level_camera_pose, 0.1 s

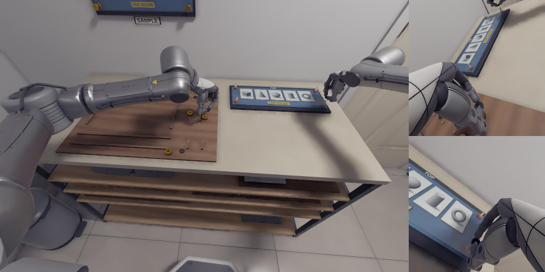R 527 456 629, 1 100 0, 8 0 100, 4, tips 17 36 122, 19 65 124, 7 48 70, -11 46 62. L 10 436 522, 0 100 -2, -71 -1 -70, 4, tips 17 -37 123, 19 -65 124, 7 -48 72, -11 -45 64. Base. Camera 518, 0 75 66, 100 0 0
R632614407501600500508500600004t500500500i500500500m500500500r500500500 L502609381500600498429499430004t500500500i500500500m500500500r500500500 B500500500

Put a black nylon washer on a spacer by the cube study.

R632614407501600500508500600000t501505498i501496498 L513609390500600500441500420000t501494498i501505498m500500498r500500499
